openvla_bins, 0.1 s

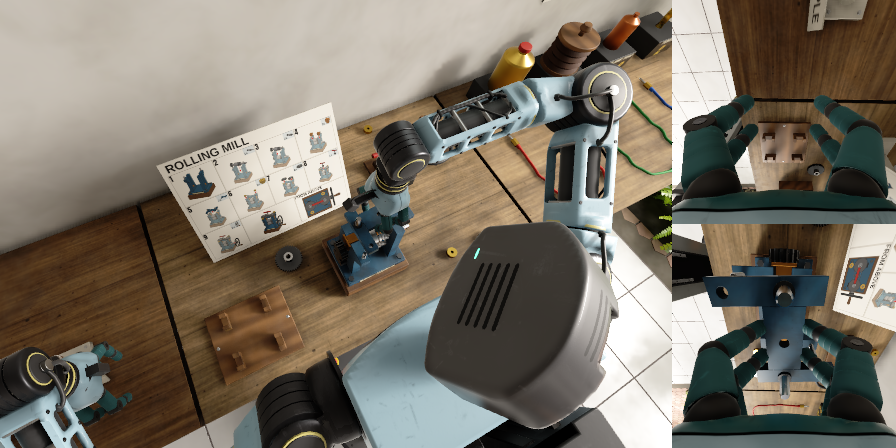R 91 -21 726, -3 40 92, -48 -81 34, 33, tips 18 -24 130, 19 25 131, -19 25 131, -19 -24 131. L -413 288 639, -3 40 91, -44 -83 35, 61, tips 19 39 131, 19 -39 131, -19 -39 131, -19 39 131. Base. Camera 915, 4 -40 -91

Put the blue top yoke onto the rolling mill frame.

128 128 128 128 128 128 41 128 128 128 128 128 128 128 128 128 128 128 128 128 128 128 128 128 128 141 128 128 128 128 128 128 128 128 128 128 128 128 128 128 128
